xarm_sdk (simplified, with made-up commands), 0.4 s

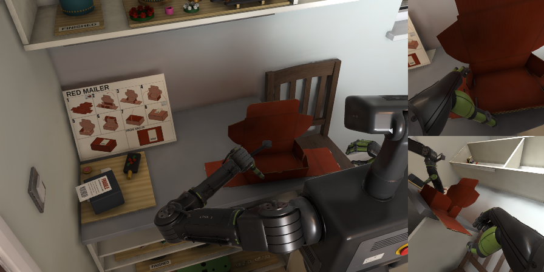R 421 -326 812, 58 57 -58, 42 40 81, 38, tips 15 20 124, 21 73 125, 4 73 125, -13 74 122, -27 76 109. L 464 93 842, -1 -43 -90, -100 -6 4, 96, tips 31 11 122, 23 -133 104, 4 -131 108, -13 -131 105, -31 -125 83. Base. Camera -335 487 1794, 72 -19 -66, -29 -96 -3
right.set_servo_cartesian([420.6, -326.4, 812.2, 125.4, -0.1, 134.2])
right.set_gripper_position(335)
right.move_thumb(15.1, 20.0, 124.5)
right.move_index(20.5, 72.5, 125.5)
right.move_middle(3.5, 73.3, 125.1)
right.move_ring(-12.7, 73.7, 121.7)
right.move_little(-27.1, 75.7, 109.2)
left.set_servo_cartesian([464.4, 93.2, 841.8, 177.4, -25.1, -85.2])
left.set_gripper_position(850)
left.move_thumb(30.8, 10.6, 122.4)
left.move_index(23.0, -133.1, 104.3)
left.move_middle(3.7, -130.7, 107.7)
left.move_ring(-12.7, -130.6, 104.8)
left.move_little(-30.7, -125.2, 83.2)
base.move(0.0, 0.0, 0.0)

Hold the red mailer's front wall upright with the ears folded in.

right.set_servo_cartesian([425.2, -319.0, 744.2, 124.8, 0.9, 134.9])
right.set_gripper_position(337)
right.move_thumb(15.1, 20.1, 124.5)
right.move_index(20.5, 72.7, 125.5)
right.move_ring(-12.7, 73.7, 121.4)
left.set_servo_cartesian([463.7, 93.8, 838.8, 176.3, -25.0, -84.7])
left.move_thumb(25.9, 9.6, 123.4)
left.move_index(21.5, -130.0, 107.3)
left.move_middle(4.2, -130.3, 108.8)
left.move_ring(-12.7, -130.8, 104.7)
left.move_little(-30.4, -125.1, 83.4)
base.move(0.1, 0.3, 0.0)
